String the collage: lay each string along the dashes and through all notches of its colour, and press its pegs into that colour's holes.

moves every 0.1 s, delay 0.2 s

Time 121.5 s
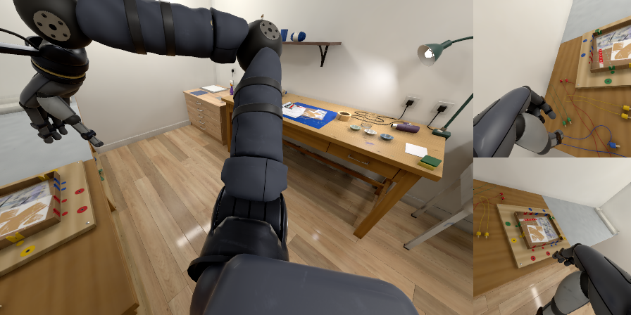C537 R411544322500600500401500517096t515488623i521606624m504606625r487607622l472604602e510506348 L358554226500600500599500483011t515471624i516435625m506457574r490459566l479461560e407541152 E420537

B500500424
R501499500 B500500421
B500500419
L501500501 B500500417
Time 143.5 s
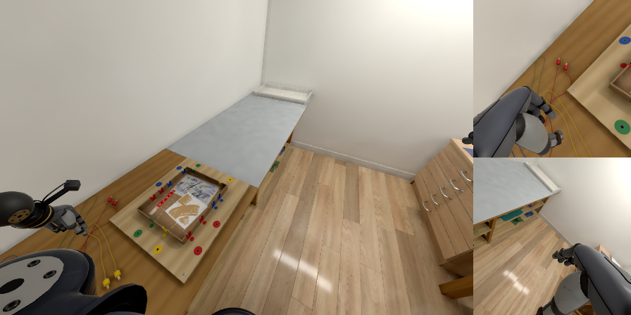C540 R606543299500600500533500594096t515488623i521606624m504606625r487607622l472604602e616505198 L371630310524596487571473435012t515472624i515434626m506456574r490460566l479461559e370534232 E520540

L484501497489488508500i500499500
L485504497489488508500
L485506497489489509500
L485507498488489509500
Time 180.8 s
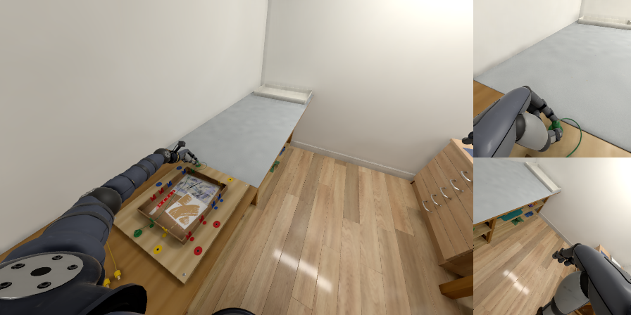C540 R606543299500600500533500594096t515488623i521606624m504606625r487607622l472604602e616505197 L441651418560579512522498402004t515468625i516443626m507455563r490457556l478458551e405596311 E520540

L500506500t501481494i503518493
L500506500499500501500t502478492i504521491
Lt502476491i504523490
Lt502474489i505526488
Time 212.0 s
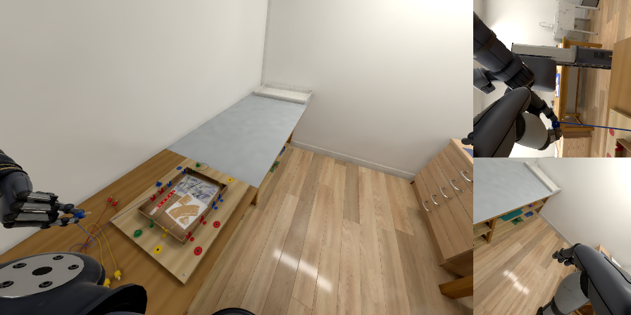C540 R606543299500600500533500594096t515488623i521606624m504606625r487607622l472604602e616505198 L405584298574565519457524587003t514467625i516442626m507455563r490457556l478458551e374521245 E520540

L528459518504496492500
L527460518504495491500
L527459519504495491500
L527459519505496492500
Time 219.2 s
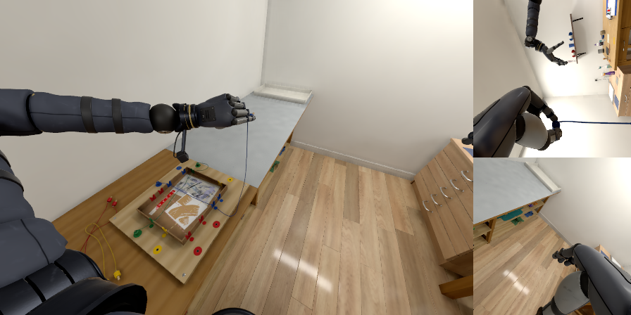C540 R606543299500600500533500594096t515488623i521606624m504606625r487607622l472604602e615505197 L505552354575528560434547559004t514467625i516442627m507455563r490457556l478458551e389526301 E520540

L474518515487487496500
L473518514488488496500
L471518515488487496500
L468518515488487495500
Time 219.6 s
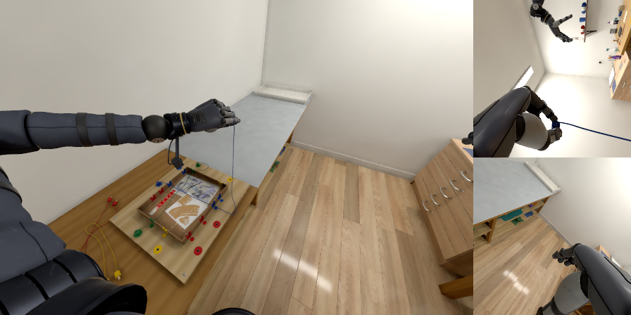C540 R606543299500600500533500594096t515488623i521606624m504606625r487607622l472604602e616505197 L494560362565537567429560536004t514467625i516442626m507455563r490457556l478458551e383535298 E520540

L464518516488487494500
L460518517489487493500
L458519517490487493500
L457518516490486492500
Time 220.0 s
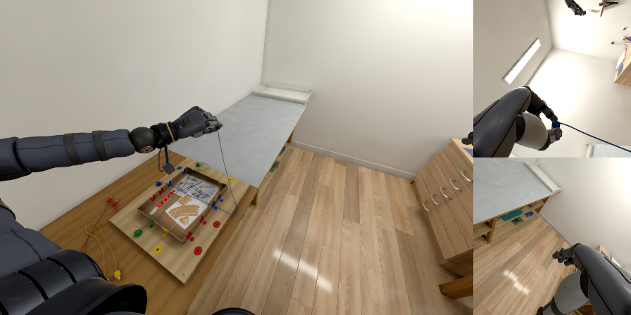C540 R606543299500600500533500594096t515488623i521606624m504606625r487607622l472604602e616505197 L479569369555544571430571509004t514467625i516442626m507455563r490457556l478458551e376547291 E520540

L459518512491486492500
L461517505492486492500
L463514497493485492500
L467513489495485492500e514589455
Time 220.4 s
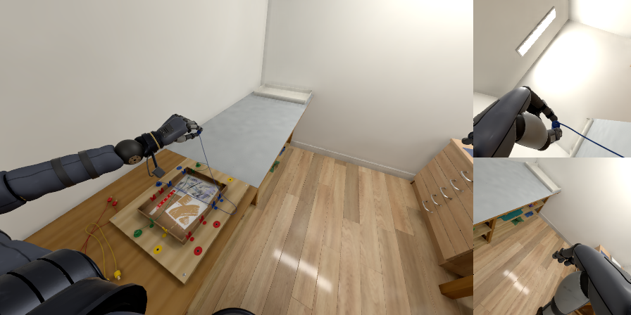C540 R606543299500600500533500594096t515488623i521606624m504606625r487607622l472604602e616505197 L460577375545549575440578485004t514467625i516442626m507455563r490457556l478458551e370563280 E520540

L471512483496485493500e528590455
L473511482496485493500
L471509490494485492500
L468506501492486492500
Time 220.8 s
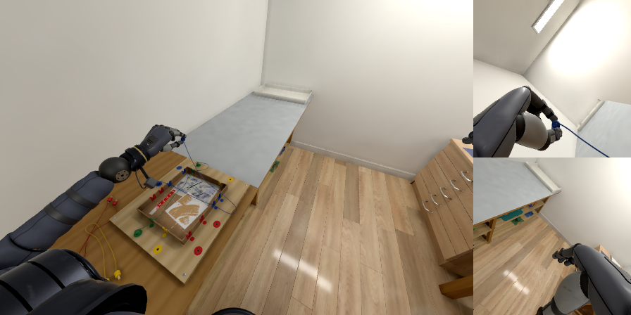C540 R606542299500600500533500594096t515488623i521606624m504606625r487607622l472604602e616505198 L446583370533550580455583467004t514467625i516442626m507455563r490457556l478458551e376596262 E520540

L467498519489490493500t501487496i502512496
L469493536486494493500e497492534
L471492545485497493500i502513496e490478544
L474495547484498494500t502485496i503515495e486469543
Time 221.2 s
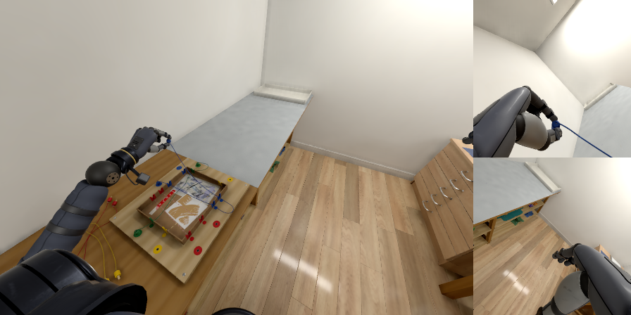C540 R606543299500600500533500594096t515488623i521606624m504606625r487607622l472604602e615505198 L432584374526558577472581449004t514467625i516442626m507455563r490457556l478458551e386612257 E520540

L482509542485498494500t502483495i503517494
L492526536486498493500t502481494i503519493
L499540531487498494500t503479493i503521492
L503546527488498495500t503478492i503522491
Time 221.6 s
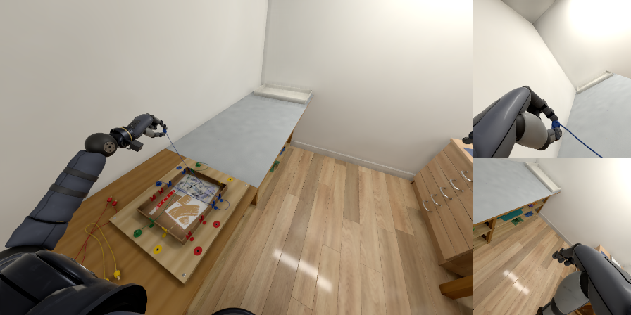C540 R606543299500600500533500594096t515488623i521606624m504606625r487607622l472604602e616504197 L422586392531572563482569430004t514467625i516442627m507455563r490457556l478458551e382601274 E520540

L500549523489498495500
L494550520491498495500t504478492
L486549517492498496500t509481494i493520491
L479547514493498497500t509486495i491515493
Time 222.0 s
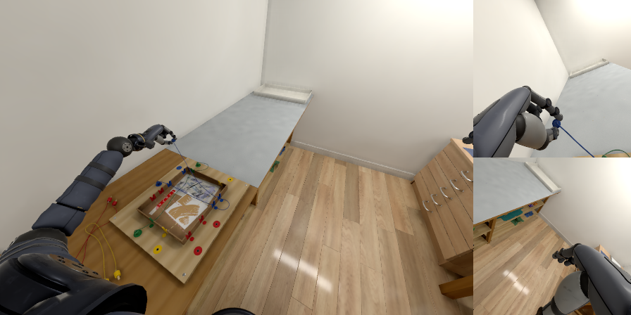C540 R606543299500600500533500594096t515488623i521606624m504606625r487607622l472604602e616504197 L422606403536579550489557418000t508461623i528447626m507455563r490457556l478458551e385600283 E520540

L475545513494498498500
L473545513495498498500i501520491
L473545512495498498500
L474544510494498498500
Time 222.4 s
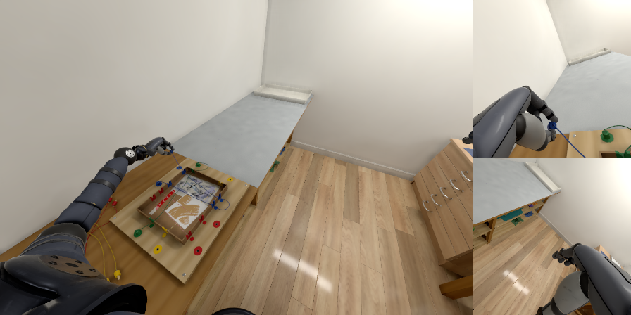C540 R606542299500600500533500594096t515488623i521606624m504606625r487607622l472604602e616504197 L413627410538582543494548413001t504465623i516444626m507455563r490457556l478458551e391604289 E520540

L478534496490498497500
L484522481487498495500t511480494i502518492
L491512477485498493500t510483495i501516494
L501505482484497492500t509489498i498509497
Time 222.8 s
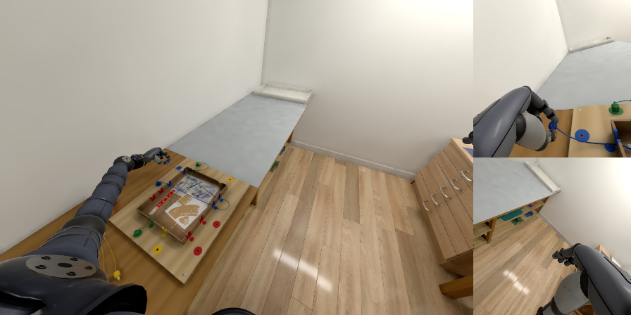C540 R606543299500600500533500594096t515488623i521606624m504606625r487607622l472604602e615504197 L403644409542584533499537407000t504465623i518445626m507455563r490457556l478458551e398606295 E520540

L509502497485496491500t508492499i496507498
L515503511485495490500t508491498i500510496
L517504519487495490500t510489498i501513496
L516504519489496491500t509488497
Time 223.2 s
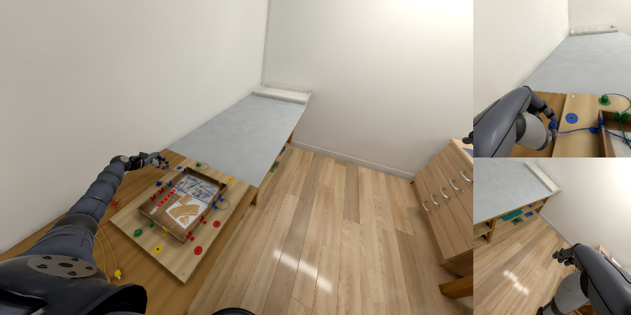C540 R606542299500600500533500594096t515488623i521606624m504606625r487607622l472604602e616505198 L405647405553583516507515401002t506465624i516442627m507455563r490457556l478458551e395603295 E520540

L510502511493498494500t508488497
L503499504t506486496i502514495
L500499500t505487497i502513496
hold
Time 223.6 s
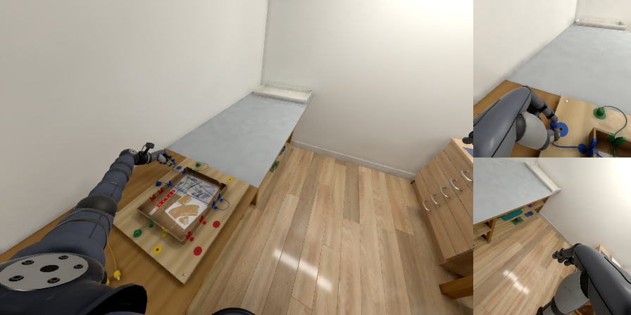C540 R606543299500600500533500594096t515488623i521606624m504606625r487607622l472604602e615504197 L411648410561579508513500401004t511467625i516442627m507455563r490457556l478458551e403599307 E520540

hold
L505501502500500498500
L510502503500500496500t504484495i502515494
L510502503500500496500t504483495i502516494
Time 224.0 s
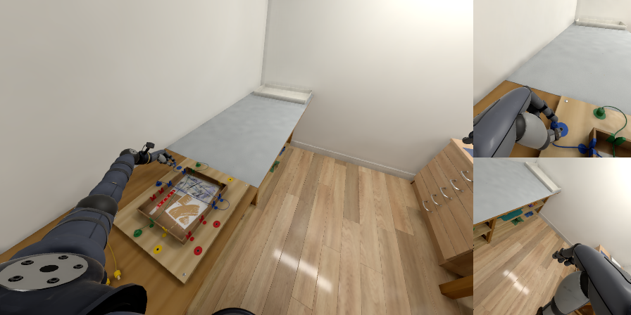C540 R606543299500600500533500594096t515488623i521606624m504606625r487607622l472604602e616504197 L411648411561579508513500401004t512467625i516442627m507455563r490457556l478458551e403599307 E520540

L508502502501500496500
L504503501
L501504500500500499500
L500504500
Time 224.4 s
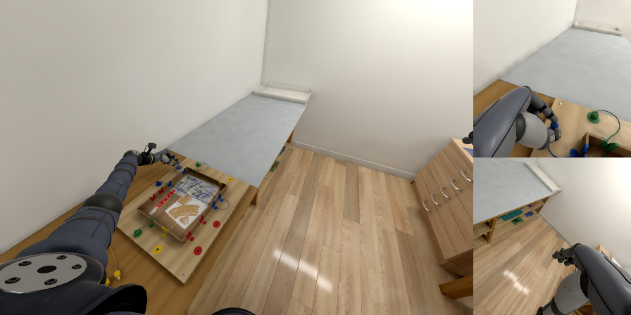C540 R606543299500600500533500594096t515488623i521606624m504606625r487607622l472604602e616504197 L415649412566575508512500401004t512467625i516443626m507454563r490457556l478458551e406599309 E520540

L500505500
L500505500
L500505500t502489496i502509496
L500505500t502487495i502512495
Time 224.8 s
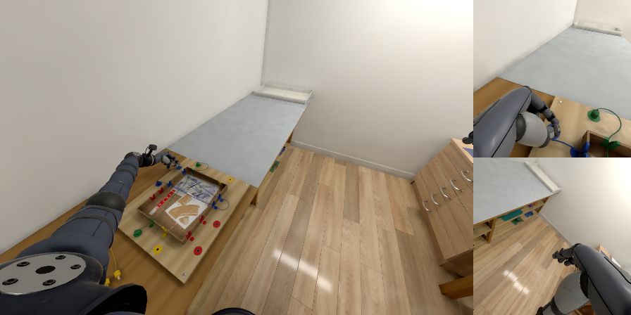C540 R606543299500600500533500594096t515488623i521606624m504606625r487607622l472604602e616504197 L415651412567574508512500401000t514460623i517450624m507454563r490457556l478458551e407599310 E520540

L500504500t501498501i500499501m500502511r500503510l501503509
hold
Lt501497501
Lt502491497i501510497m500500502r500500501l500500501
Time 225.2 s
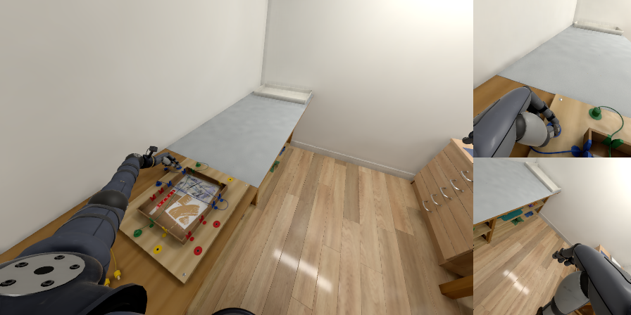C540 R606543299500600500533500594096t515488623i521606624m504606625r487607622l472604602e616504197 L415653412567574508513500401000t514460624i517448625m507457569r490459561l479461556e409599311 E520540

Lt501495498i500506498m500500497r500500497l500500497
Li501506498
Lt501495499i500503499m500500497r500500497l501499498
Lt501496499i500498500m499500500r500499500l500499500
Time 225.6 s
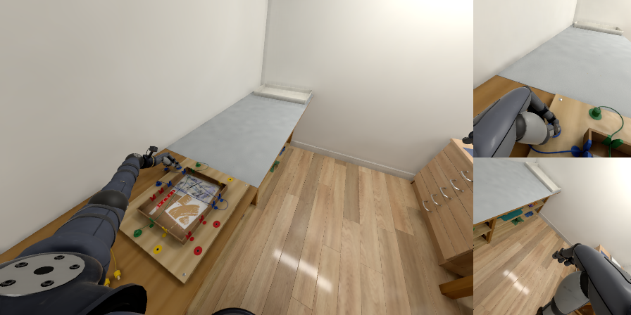C540 R606543299500600500533500594096t515488623i521606624m504606625r487607622l472604602e616504197 L415653412566574508513500401000t514460625i517450625m507457572r490460564l479461557e409599311 E520540

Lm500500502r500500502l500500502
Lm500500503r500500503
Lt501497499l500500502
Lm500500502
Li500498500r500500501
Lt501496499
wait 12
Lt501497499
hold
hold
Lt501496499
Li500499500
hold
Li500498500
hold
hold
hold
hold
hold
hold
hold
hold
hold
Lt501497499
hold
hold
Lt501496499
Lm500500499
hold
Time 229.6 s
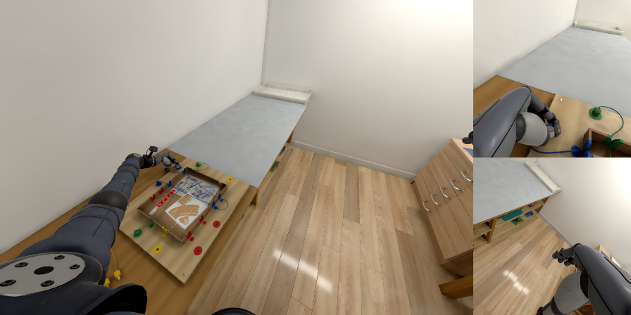C540 R606543299500600500533500594096t515488623i521606624m504606625r487607622l472604602e616504197 L415653412566574508513500401000t514462625i518450625m506457573r490460566l478461559e409599311 E520540

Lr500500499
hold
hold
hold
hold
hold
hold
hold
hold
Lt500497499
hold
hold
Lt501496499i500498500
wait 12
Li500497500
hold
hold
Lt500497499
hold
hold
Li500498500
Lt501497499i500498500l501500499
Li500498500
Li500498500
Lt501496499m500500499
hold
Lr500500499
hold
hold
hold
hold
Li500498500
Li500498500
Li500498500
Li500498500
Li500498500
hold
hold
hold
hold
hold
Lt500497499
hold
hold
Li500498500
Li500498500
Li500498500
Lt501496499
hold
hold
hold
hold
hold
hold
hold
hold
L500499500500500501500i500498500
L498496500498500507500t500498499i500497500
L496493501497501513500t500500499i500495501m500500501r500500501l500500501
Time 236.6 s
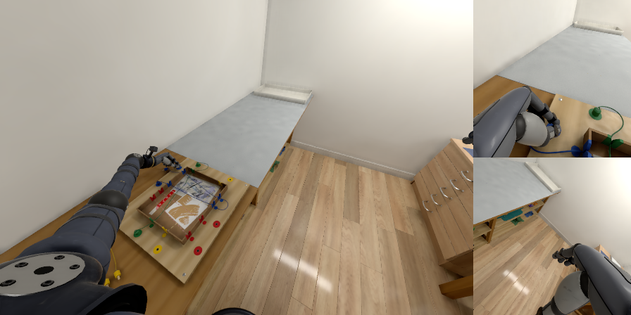C540 R606543299500600500533500594096t515488623i521606624m504606625r487607622l472604602e616504197 L415653412566574508513500401000t514461624i518450625m506457572r490460564l479461558e409599311 E520540

L496491500496501516500t500505499i499490501m500500502r500500502
L497491500496501517500t500503500i499491501l500500501
L497491501496501517500t500505500i498489500
L497491501496500517500
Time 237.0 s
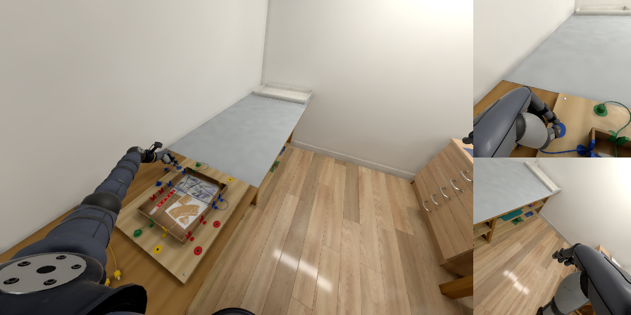C540 R606543299500600500533500594096t515488623i521606624m504606625r487607622l472604602e616504197 L413650412551586504512497401000t514464624i518447626m506457574r490460565l479461559e405598309 E520540

L497491501496500517500t501503500
L497492501495500516500t501503500
L496492501495500516500t501502500i499498500
L497493501496500517500t500502500i498497500
